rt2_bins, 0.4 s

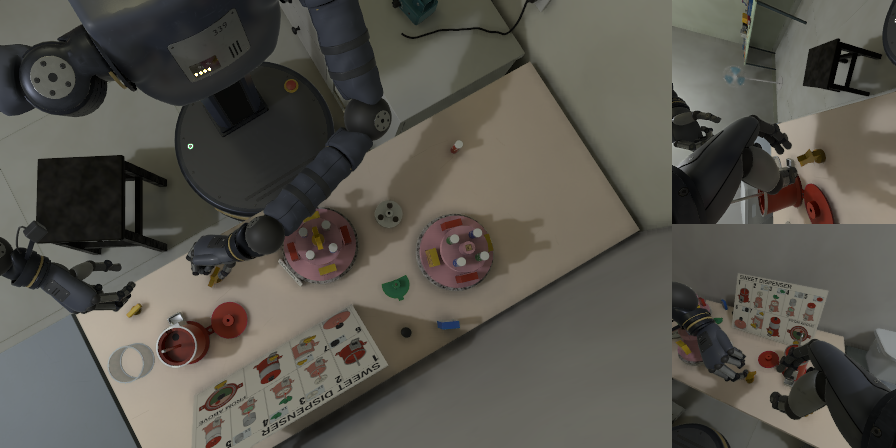R 330 -380 202, 3 52 -85, 100 0 4, 30, tips 15 24 124, 24 69 125, 7 69 125, -10 40 66, -21 39 59. L 392 -243 83, 35 -48 -80, 81 59 0, 27, tips 15 -26 124, 24 -68 125, 6 -68 125, -10 -40 66, -22 -39 60. Camera 571 -38 1201, -11 7 -99, 53 85 0

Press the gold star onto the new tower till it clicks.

0 128 128 128 128 128 128 175 128 128 128 128 128 128 128 128 128 128 128 128 128 128 128 128 127 126 129 128 128 183 128 128 128 128 128 128 128 128 128 128 128 128 128 128 128
